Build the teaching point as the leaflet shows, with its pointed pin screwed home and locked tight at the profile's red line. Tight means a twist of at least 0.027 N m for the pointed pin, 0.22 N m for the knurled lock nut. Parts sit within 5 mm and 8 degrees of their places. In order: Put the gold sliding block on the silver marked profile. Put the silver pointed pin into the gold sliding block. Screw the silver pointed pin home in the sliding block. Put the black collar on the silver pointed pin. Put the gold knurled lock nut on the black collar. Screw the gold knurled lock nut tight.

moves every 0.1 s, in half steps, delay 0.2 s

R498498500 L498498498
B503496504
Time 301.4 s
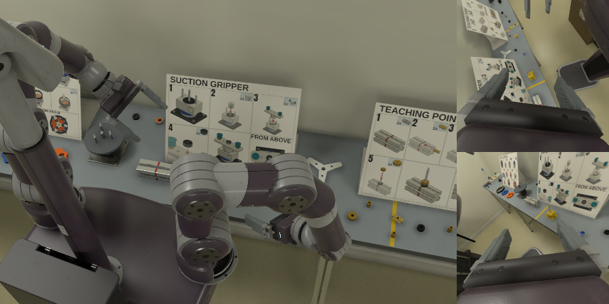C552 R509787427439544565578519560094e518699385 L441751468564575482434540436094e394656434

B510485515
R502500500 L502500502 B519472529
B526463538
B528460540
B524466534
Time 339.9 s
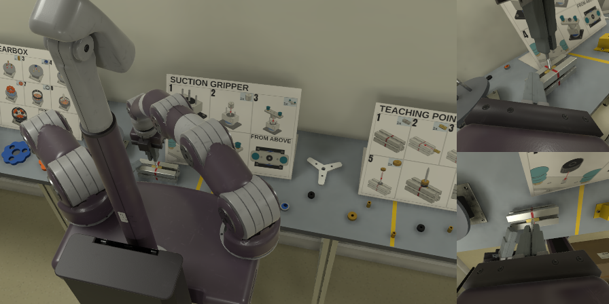C552 R427831504500600500597500476006e458733458 L414840505568521570557546432000e368761473

hold
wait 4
R500506502500546500500
R500506502500590500500
R500506502502610500500
R500506502502612500500
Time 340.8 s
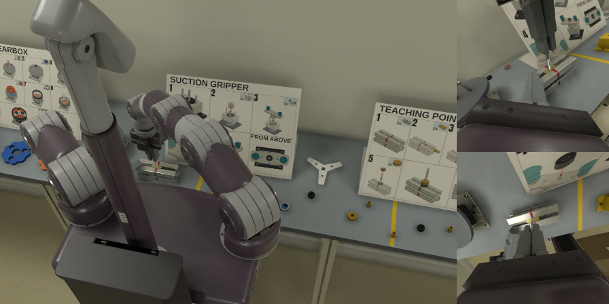C552 R427831504500600499590500456006e458733458 L414840505568521570556546432000e368761473

R500506502500612500500
R500506502500612500500
R502506502500612500500
R502506502500612502500
R502506502500610502500
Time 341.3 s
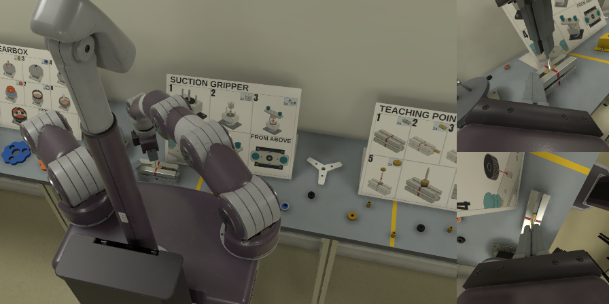C552 R427831504500600500511500401006e458734458 L414840505568521570557546432000e368761473

R502506502500610500500
R502506502500612500500
R502506502500614500500
R504506501500612502500
R504506499502612502500
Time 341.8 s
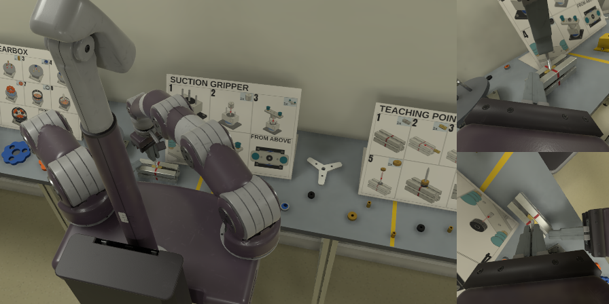C552 R427831505500600500416500445006e458734458 L414840505568521570556546432000e368761473

R504506499502612500500
R502506500500612500500
R504506499498612502500
R504506499500612502500
R504506499500614500500
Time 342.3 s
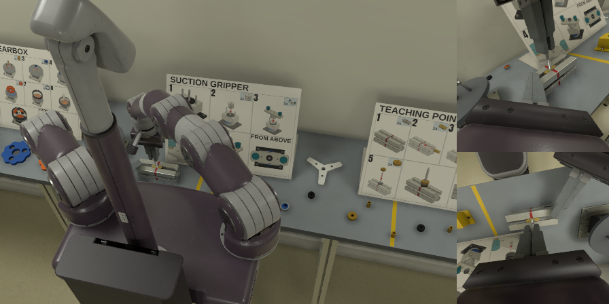C552 R428831505500600500409500541006e458733458 L414840505568521570556546432000e368761473

R502506498500612500500
R502506498500612500500
R502506498500612500500
R502506498500612500500
R502506498502612500500
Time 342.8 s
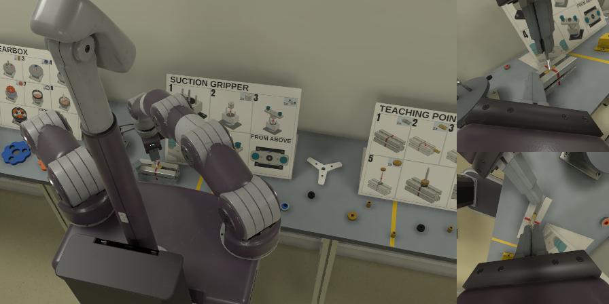C552 R428831504500600500486500599006e458733458 L414840505568521570556546432000e368761473

R502506498502612500500
R502506500500604500500
R502506500500566500500
R502506500500526500500
hold
